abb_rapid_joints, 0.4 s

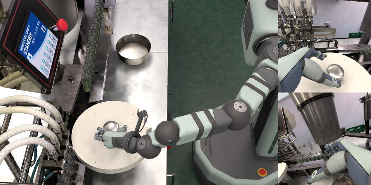R joints 143 63 49 122 18 8 15, 531 -128 370, 25 90 -36, 96 -28 -2, 81, tips 13 -10 103, 18 89 104, 3 90 105, -11 90 102. L joints 104 62 86 45 54 -41 -60, 605 451 263, 16 -75 -64, -98 -22 1, 72, tips 13 4 105, 20 -80 107, 5 -81 105, -8 -34 55. Torso joints 671. Camera 457 1145 1358, 5 -61 -79, -100 -5 -2
T_ROB_R: MoveAbsJ [143.2,62.5,48.9,122.5,17.9,8.4,14.6], vmax, fine, tool0;
T_ROB_R: g_MoveTo 80.6;
T_ROB_R: Set_thumb [12.5,-10.3,103.3];
T_ROB_R: Set_index [17.8,89.0,104.3];
T_ROB_R: Set_middle [3.3,89.6,105.3];
T_ROB_R: Set_ring [-10.6,89.9,102.2];
T_ROB_L: MoveAbsJ [104.0,62.4,85.6,45.4,54.2,-40.5,-59.5], vmax, fine, tool0;
T_ROB_L: g_MoveTo 71.5;
T_ROB_L: Set_thumb [12.7,3.6,105.0];
T_ROB_L: Set_index [19.5,-80.0,106.9];
T_ROB_L: Set_middle [5.2,-80.9,105.2];
T_ROB_L: Set_ring [-8.5,-33.8,55.2];
Set_torso [671.3];

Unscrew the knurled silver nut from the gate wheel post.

T_ROB_L: MoveAbsJ [95.5,66.1,92.3,56.5,47.5,-33.4,-53.4], vmax, fine, tool0;
T_ROB_L: g_MoveTo 64.8;
T_ROB_L: Set_thumb [12.7,-5.5,105.4];
T_ROB_L: Set_index [19.5,-79.9,106.1];
T_ROB_L: Set_middle [5.2,-73.7,105.2];
T_ROB_L: Set_ring [-7.7,-33.8,55.3];
